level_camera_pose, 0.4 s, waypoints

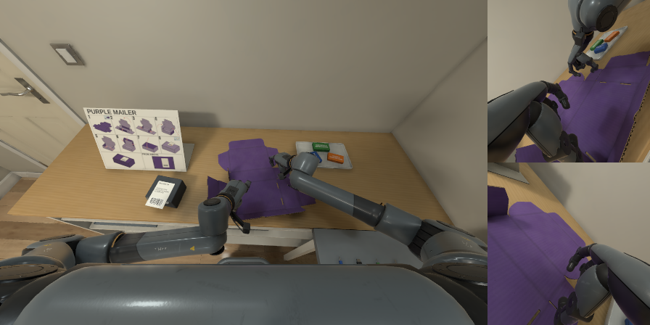R 161 657 418, -1 100 3, -37 -3 93, 29, tips 18 16 112, 27 79 114, 6 44 75, -13 40 67. L -13 585 247, 5 99 16, -37 16 -91, 28, tips 17 -16 108, 27 -77 109, 6 -44 75, -13 -40 67. Base. Head 0 55. Camera 710, 0 82 58, 100 0 0
R540664355499600503463497593029t500500500i500500500m500500500r500500500 L497646312505599516463516409028t500500500i500500500m500500500r500500500 B500500500 E500500

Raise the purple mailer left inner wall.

R558665367496600506449493586028t500500495i500498495m500501500r500501500 L496661303506598517463518409028t500500499
